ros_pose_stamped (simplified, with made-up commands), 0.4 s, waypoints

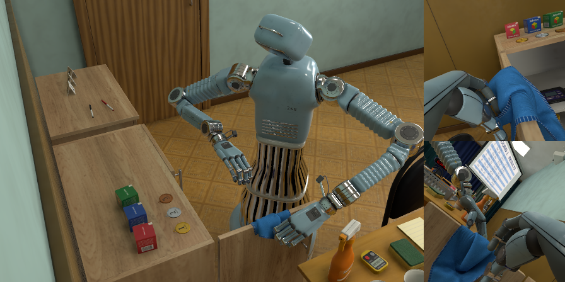R 406 -82 836, 30 30 -91, 64 64 42, 52, tips 16 55 128, 24 123 127, 7 123 127, -11 124 123, -28 127 106. L 546 114 764, -25 -34 -91, -80 60 0, 34, tips 16 -64 127, 25 -114 127, 6 -114 127, -11 -115 122, -27 -118 106. Camera 1497 187 1787, -77 -27 -57, -33 95 -1
right_pose: {position: {x: 0.4062, y: -0.0822, z: 0.8362}, orientation: {x: 0.374, y: 0.902, z: 0.199, w: 0.082}}
right_gripper: {position: 0.0519}
right_thumb: {thumb_x: 0.0163, thumb_y: 0.0548, thumb_z: 0.1277}
right_index: {index_x: 0.0244, index_y: 0.1231, index_z: 0.1274}
right_middle: {middle_x: 0.0068, middle_y: 0.1233, middle_z: 0.1272}
right_ring: {ring_x: -0.0112, ring_y: 0.1241, ring_z: 0.1226}
right_little: {little_x: -0.0279, little_y: 0.1266, little_z: 0.1064}
left_pose: {position: {x: 0.5460, y: 0.1144, z: 0.7635}, orientation: {x: 0.437, y: -0.873, z: 0.095, w: 0.194}}
left_gripper: {position: 0.0338}
left_thumb: {thumb_x: 0.0160, thumb_y: -0.0636, thumb_z: 0.1270}
left_index: {index_x: 0.0246, index_y: -0.1139, index_z: 0.1273}
left_middle: {middle_x: 0.0064, middle_y: -0.1139, middle_z: 0.1273}
left_ring: {ring_x: -0.0113, ring_y: -0.1151, ring_z: 0.1223}
left_little: {little_x: -0.0270, little_y: -0.1184, little_z: 0.1061}

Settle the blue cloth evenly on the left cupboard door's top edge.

right_pose: {position: {x: 0.4061, y: -0.0822, z: 0.8365}, orientation: {x: 0.374, y: 0.902, z: 0.199, w: 0.083}}
right_gripper: {position: 0.0521}
right_thumb: {thumb_x: 0.0164, thumb_y: 0.0544, thumb_z: 0.1279}
right_index: {index_x: 0.0244, index_y: 0.1233, index_z: 0.1274}
right_middle: {middle_x: 0.0068, middle_y: 0.1231, middle_z: 0.1268}
right_ring: {ring_x: -0.0112, ring_y: 0.1243, ring_z: 0.1226}
right_little: {little_x: -0.0278, little_y: 0.1268, little_z: 0.1064}
left_pose: {position: {x: 0.5458, y: 0.1143, z: 0.7637}, orientation: {x: 0.437, y: -0.873, z: 0.095, w: 0.194}}
left_gripper: {position: 0.0224}
left_thumb: {thumb_x: 0.0161, thumb_y: -0.0693, thumb_z: 0.1271}
left_index: {index_x: 0.0246, index_y: -0.1066, index_z: 0.1274}
left_middle: {middle_x: 0.0064, middle_y: -0.1066, middle_z: 0.1273}
left_ring: {ring_x: -0.0113, ring_y: -0.1077, ring_z: 0.1223}
left_little: {little_x: -0.0276, little_y: -0.1109, little_z: 0.1061}
